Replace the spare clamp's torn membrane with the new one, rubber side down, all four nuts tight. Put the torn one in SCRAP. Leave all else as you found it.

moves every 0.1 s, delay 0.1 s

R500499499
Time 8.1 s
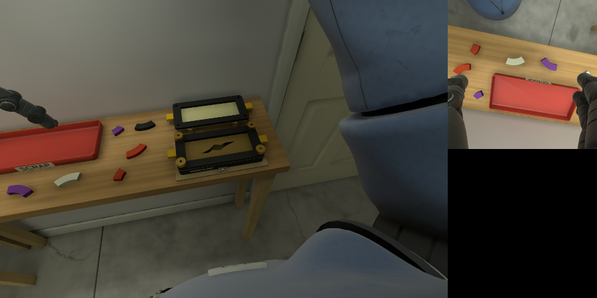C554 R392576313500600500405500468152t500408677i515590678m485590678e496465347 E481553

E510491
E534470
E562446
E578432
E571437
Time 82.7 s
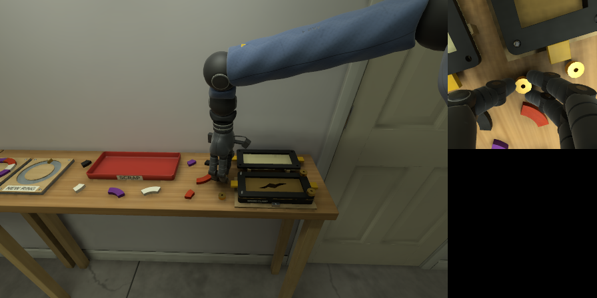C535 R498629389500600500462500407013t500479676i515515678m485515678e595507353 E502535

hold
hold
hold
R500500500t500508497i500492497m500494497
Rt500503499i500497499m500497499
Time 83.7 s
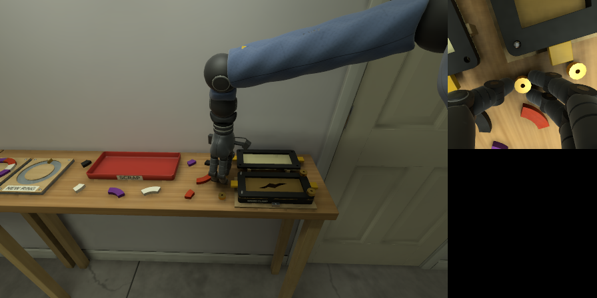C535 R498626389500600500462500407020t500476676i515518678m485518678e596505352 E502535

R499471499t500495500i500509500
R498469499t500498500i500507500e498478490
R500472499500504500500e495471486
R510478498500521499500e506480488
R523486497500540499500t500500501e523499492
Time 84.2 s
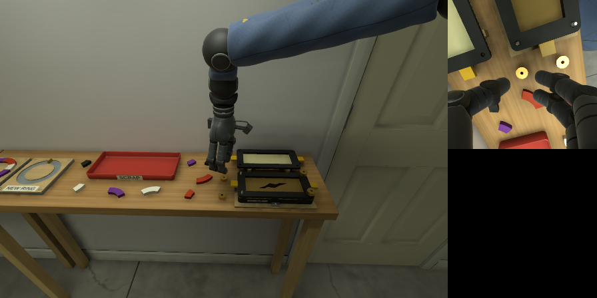C535 R500612389501600500451500413034t500471676i515527678m485528678e596493347 E502535

R537494497500549500500e538511492
R545497496500551500500e545514489
R548498495500551499500e542505484
R547498495500549499500e536496480
R547498495499549499500e536498479
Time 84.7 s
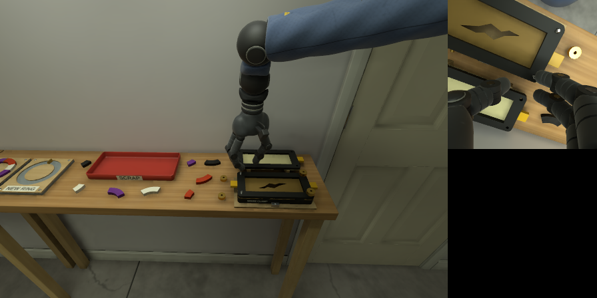C535 R523611388500600500401500487034t500471677i515528678m485528678e617495338 E502535

R547499495499551499500e535495476
R549499495500552499500e536499475
R549498495500551499500e539507477
R550500495500551499500e540514478
R548500496500551499500e538516478
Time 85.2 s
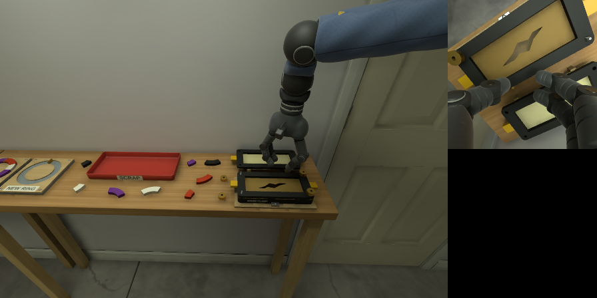C535 R550611386500600500432500573034t500471677i515528678m485528678e638496325 E502535

R540502496500551499500e532517482
R529505496500549499500e523515488
R516512498500532499500e510507495
R504517499500512499500e499498500
R499514499e496497502
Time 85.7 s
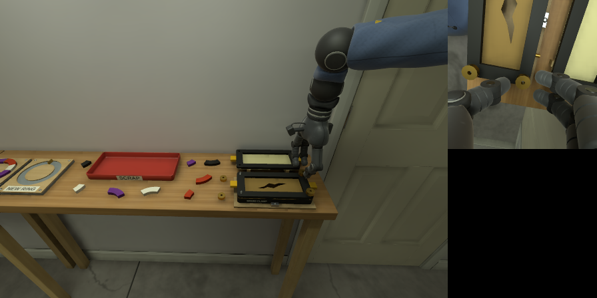C535 R564616385500600500492500600034t500471677i515528678m485528678e646501320 E502535

R498508498e499501502
R499503498
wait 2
Rt500499500
Rt500503500i500496500m500497500
R500498500t500505500i500495500m500496500
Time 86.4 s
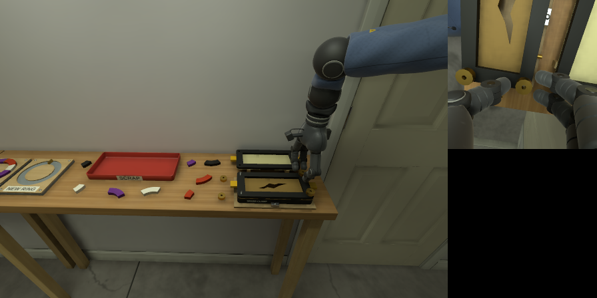C535 R564618385501600500492500600034t500471677i515528678m485528678e646501320 E502535

R501495500i500495500m500496500
R500495500t500505500i500495500m500496500
Rt500505500i500495500m500496500
Rt500505500i500495500m500496500
Rt500501500i500495500m500496500
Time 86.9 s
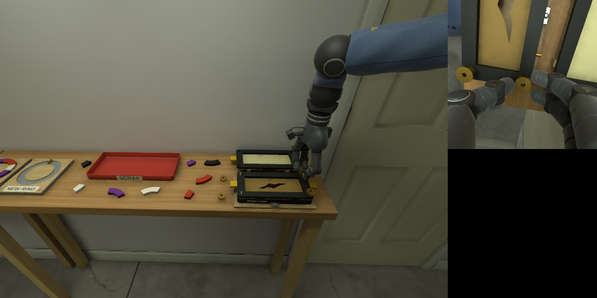C535 R565617385501600500492500600020t500478677i515520678m485522678e646500320 E502535

Rt500499500i500495500m500496500
Ri500495500m500496501
Ri500500499m500496500
R499499499500498500500i500501499m500495500
R499498499500482500500m500494500
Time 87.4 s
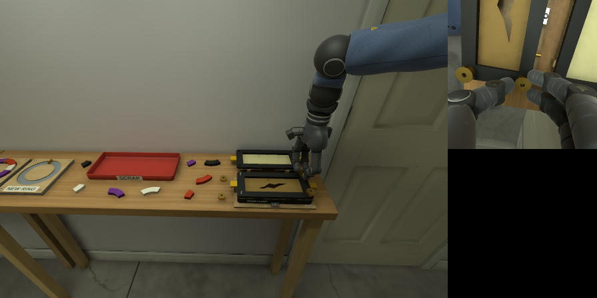C535 R565617385501600500491500600017t500477677i515517678m485516678e646500320 E502535

R499498499500463500500t500502499i500499500m500499500e498496499
R499499499500453501500t500508497i500494498m500496497e497493498
R499499499500451501500t500514495i500490497m500492496
R499498499500451500500t500517494i500488496m500489495e498494498
R499498499500451500500i500489496
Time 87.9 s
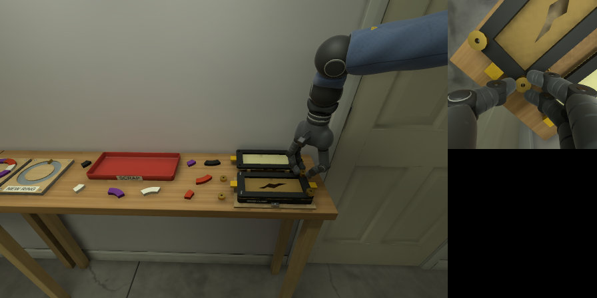C535 R565617385500600500422500562011t500481676i515515677m485513677e645496319 E502535

R498498499500451500500i500488496m500488496e496492499
R498498499500451501500
R498498499500451501500e496492498
R499499499500451500500t500515494m500489495
R499499498501451500500e495492499
